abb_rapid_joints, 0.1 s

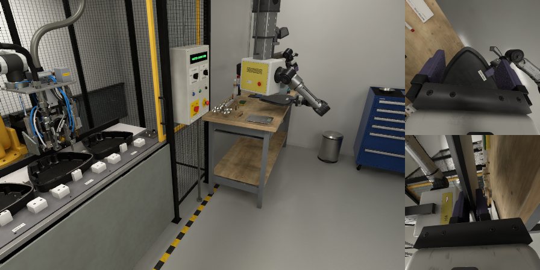R joints 28 44 -53 102 -41 68 -4, 371 -105 164, -39 92 -1, 1 -1 -100, 16. L joints 94 19 -73 110 -109 95 69, 498 -17 430, 47 -17 -87, -33 -94 0, 94. Torso joints 441. Base. Camera -1774 -1258 837, 60 68 -41, 75 -66 -1
T_ROB_R: MoveAbsJ [28.4,43.9,-52.9,101.7,-40.7,68.1,-4.0], vmax, fine, tool0;
T_ROB_R: g_MoveTo 15.8;
T_ROB_L: MoveAbsJ [94.1,18.7,-73.3,109.9,-108.7,95.5,68.7], vmax, fine, tool0;
T_ROB_L: g_MoveTo 94.0;
Set_torso [441.1];
Set_base [0.0,0.0,0.0];

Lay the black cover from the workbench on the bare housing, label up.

T_ROB_R: MoveAbsJ [28.6,44.1,-52.5,102.5,-40.0,68.0,-3.4], vmax, fine, tool0;
T_ROB_R: g_MoveTo 0.0;
